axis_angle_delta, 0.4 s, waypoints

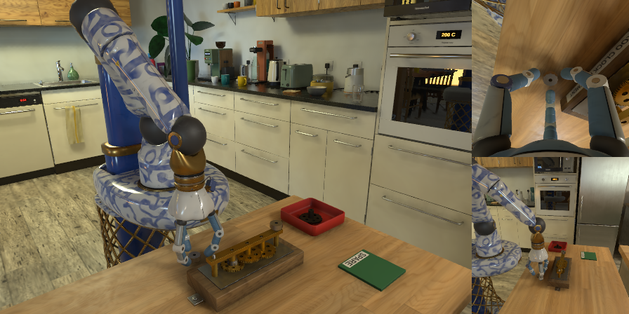R 391 -123 874, 0 0 -100, 100 -6 0, 41, tips 0 -28 147, 24 14 147, -25 15 146. Base. Camera 932 -462 1288, -72 62 -31, 65 76 -2

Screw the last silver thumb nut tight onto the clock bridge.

position: 0.0 0.0 -0.7; rotation: -0.14 -0.97 -0.21 0.1; gripper: 2.7; thumb: 0.0 0.8 0.0; index: -0.8 -0.5 0.0; middle: 0.6 -0.3 0.0
base: 0.0 0.0 0.0
